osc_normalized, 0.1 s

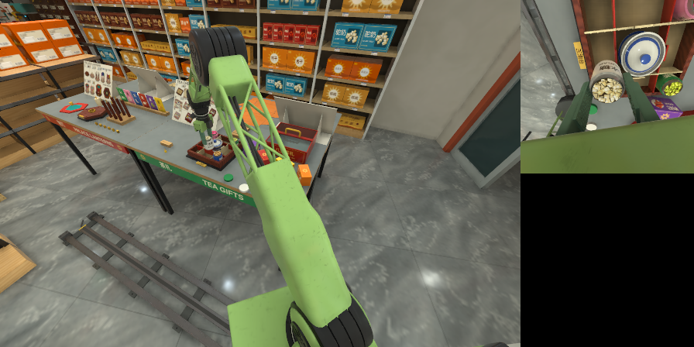R 977 202 133, 0 0 -100, 80 -60 0, 51. Base. Head -16 43. Camera 19 172 745, 70 -20 -69, -28 -96 0

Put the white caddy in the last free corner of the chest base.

[0.099, 0.110, 0.003, -0.009, 0.001, 0.072, 0.14, 0.000, 0.000, 0.000, 0.000, 0.000]
